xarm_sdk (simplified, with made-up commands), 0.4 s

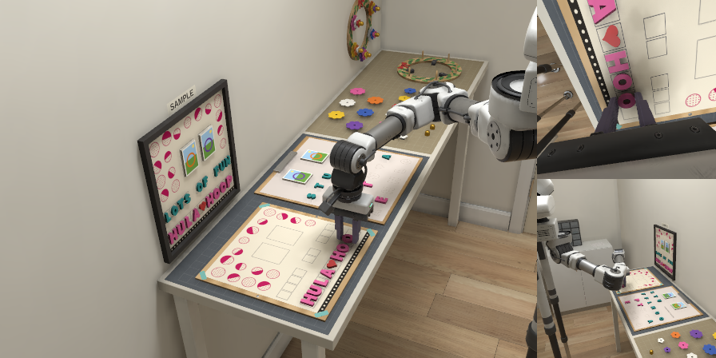R 576 79 20, 0 -1 -100, 100 2 0, 29. Base. Camera 135 1134 929, 44 -72 -54, -87 -48 -7
arm.set_servo_cartesian([576.1, 79.0, 20.2, 179.7, 0.3, 90.9])
arm.set_gripper_position(226)
base.move(0.0, 0.0, 0.0)

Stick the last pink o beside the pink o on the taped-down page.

arm.set_servo_cartesian([576.1, 79.2, 12.8, 179.7, 0.3, 90.9])
arm.set_gripper_position(196)
base.move(-0.2, 0.2, 0.0)
